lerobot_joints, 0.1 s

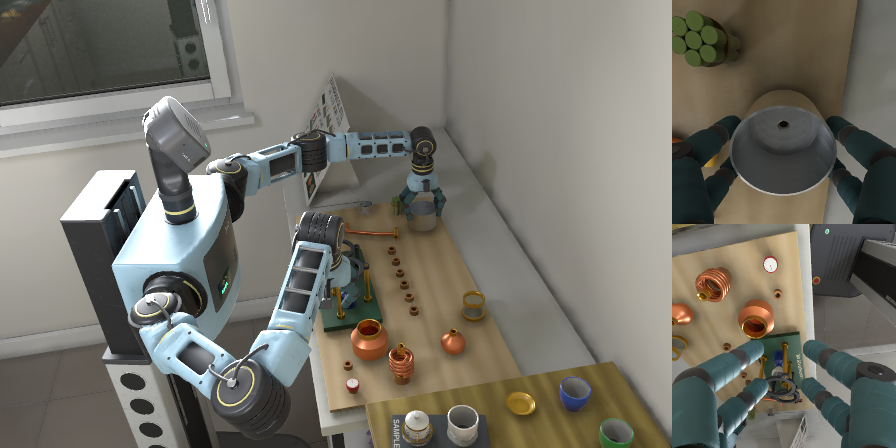R joints 96 47 -71 123 -68 88 75, 350 -64 260, -3 34 -94, -100 -9 0, 31, tips 19 -24 131, 19 23 131, -19 23 131, -19 -22 131. L joints 74 58 -73 50 -99 87 5, 532 530 59, 0 0 -100, 97 25 0, 68, tips 19 41 132, 19 -43 131, -19 -43 131, -19 41 131. Torso joints 650. Base. Camera 521 -1026 1110, -13 81 -57, 99 10 -8
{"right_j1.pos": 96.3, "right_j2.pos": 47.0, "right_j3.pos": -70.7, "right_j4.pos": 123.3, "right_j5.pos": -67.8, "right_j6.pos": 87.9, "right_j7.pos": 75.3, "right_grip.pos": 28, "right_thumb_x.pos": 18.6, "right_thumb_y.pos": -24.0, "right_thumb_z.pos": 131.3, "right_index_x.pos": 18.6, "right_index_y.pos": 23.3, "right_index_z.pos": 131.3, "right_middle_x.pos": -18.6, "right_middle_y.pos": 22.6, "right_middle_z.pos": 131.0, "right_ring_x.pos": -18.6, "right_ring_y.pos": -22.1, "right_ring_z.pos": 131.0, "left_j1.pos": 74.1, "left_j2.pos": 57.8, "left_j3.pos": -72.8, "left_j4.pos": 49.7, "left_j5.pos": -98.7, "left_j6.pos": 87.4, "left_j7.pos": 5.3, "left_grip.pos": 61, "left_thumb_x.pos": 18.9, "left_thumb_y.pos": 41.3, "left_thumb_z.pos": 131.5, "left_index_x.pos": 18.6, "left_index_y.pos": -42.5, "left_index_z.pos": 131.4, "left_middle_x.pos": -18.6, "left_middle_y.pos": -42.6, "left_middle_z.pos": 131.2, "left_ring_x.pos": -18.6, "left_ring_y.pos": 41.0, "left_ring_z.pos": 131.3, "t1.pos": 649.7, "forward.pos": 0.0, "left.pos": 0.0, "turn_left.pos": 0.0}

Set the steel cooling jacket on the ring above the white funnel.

{"right_j1.pos": 96.3, "right_j2.pos": 47.1, "right_j3.pos": -70.7, "right_j4.pos": 123.3, "right_j5.pos": -67.8, "right_j6.pos": 87.9, "right_j7.pos": 75.3, "right_grip.pos": 28, "right_thumb_x.pos": 18.6, "right_thumb_y.pos": -24.0, "right_thumb_z.pos": 131.4, "right_index_x.pos": 18.6, "right_index_y.pos": 23.6, "right_index_z.pos": 131.3, "right_middle_x.pos": -18.6, "right_middle_y.pos": 22.7, "right_middle_z.pos": 130.9, "right_ring_x.pos": -18.6, "right_ring_y.pos": -21.4, "right_ring_z.pos": 131.2, "left_j1.pos": 74.2, "left_j2.pos": 57.9, "left_j3.pos": -72.8, "left_j4.pos": 49.9, "left_j5.pos": -98.7, "left_j6.pos": 87.5, "left_j7.pos": 5.4, "left_grip.pos": 45, "left_thumb_x.pos": 18.9, "left_thumb_y.pos": 27.8, "left_thumb_z.pos": 129.5, "left_index_x.pos": 18.6, "left_index_y.pos": -21.0, "left_index_z.pos": 128.4, "left_middle_x.pos": -18.6, "left_middle_y.pos": -21.6, "left_middle_z.pos": 129.2, "left_ring_x.pos": -18.6, "left_ring_y.pos": 19.5, "left_ring_z.pos": 128.2, "t1.pos": 649.7, "forward.pos": 0.0, "left.pos": 0.0, "turn_left.pos": 0.0}
